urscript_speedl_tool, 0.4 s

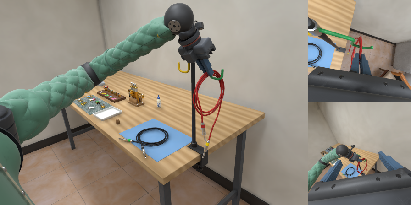R 177 -50 451, 12 22 97, 99 0 -12, 110. L 171 198 716, 48 86 19, 61 -17 -78, 6. Camera 576, -3 38 92, 100 8 0

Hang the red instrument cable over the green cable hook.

speedl(in_tool([0.000, 0.000, 0.000, 0.00, 0.00, 0.00]), a=5) # right
rq_move(0) # right
speedl(in_tool([-0.007, -0.003, 0.011, 0.00, 0.00, 0.00]), a=5) # left
rq_move(255) # left
